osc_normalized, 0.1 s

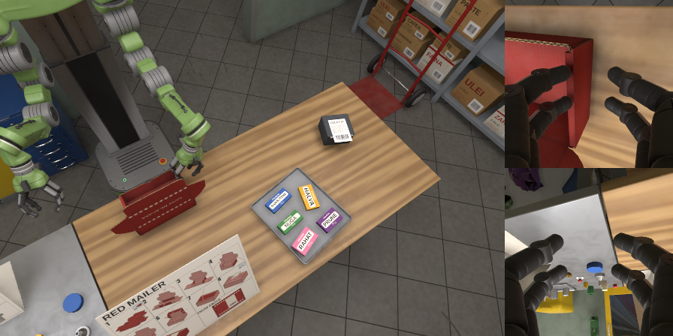R 556 -322 980, 51 -14 -85, 25 97 0, 49, tips 19 -33 147, 18 33 146, -18 33 147, -18 -33 146. L 648 143 929, 1 -31 -95, -2 95 -31, 36, tips 18 26 146, 18 -26 146, -18 -26 146, -18 26 147. Base. Camera 1222 31 2009, -37 28 -88, 53 84 4

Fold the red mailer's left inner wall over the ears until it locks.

[-0.004, -0.002, 0.002, 0.000, 0.000, 0.000, 0.22, 0.000, 0.000, 0.000, 0.000, 0.000, 0.000, 0.000, 0.000, 0.000, 0.000, 0.000, 0.000, -0.002, -0.005, -0.030, 0.000, 0.000, 0.000, 0.43, 0.000, 0.000, 0.000, 0.000, 0.000, 0.000, 0.000, 0.000, 0.000, 0.000, 0.000, 0.000, 0.000, 0.000, 0.000]
